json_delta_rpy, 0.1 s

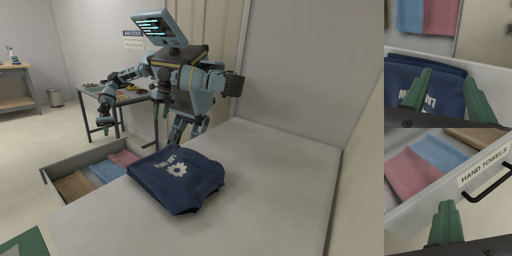R 509 -224 799, 47 71 -53, 83 -56 0, 0. L 435 194 1008, 19 -7 -98, -96 18 -20, 45. Base. Camera 1044 809 1353, -75 -51 -43, -58 81 4

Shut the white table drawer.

{"right": {"position": {"x": -0.2, "y": 2.0, "z": -14.8}}}
